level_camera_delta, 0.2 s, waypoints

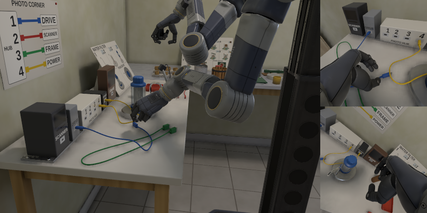R 22 125 1175, 0 100 0, -99 0 14, 17, tips 17 24 106, 17 70 107, 6 44 74, -10 40 66, -21 39 60. L -70 374 931, -30 85 44, 83 0 56, 23, tips 15 -28 125, 24 -66 126, 6 -66 125, -10 -40 66, -21 -39 60. Base. Camera 433, 1 33 94, 100 -2 0

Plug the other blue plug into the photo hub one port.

R501500499500500500499t500500500i500499500m500500500r500500499l499500500 L497500500499501499499t500500500i500500500m500500499r500500500l500500500
